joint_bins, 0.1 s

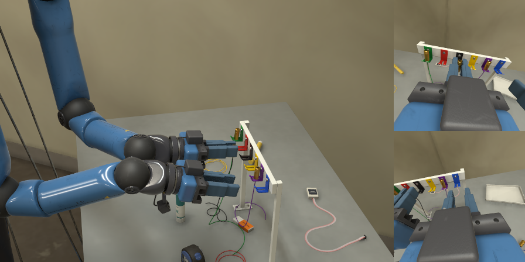R joints -3 -2 115 28 -42 -27, 610 -122 1130, 90 36 -26, 37 -93 0, 26. L joints -42 10 95 -77 -67 72, 593 22 1132, 92 37 -10, 38 -93 0, 11. Torso joints 799. Base. Camera 721 -1187 1929, -15 84 -52, 98 18 0

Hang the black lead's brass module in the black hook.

128 128 128 128 128 128 72 130 129 127 129 131 127 1 128 128 128 128
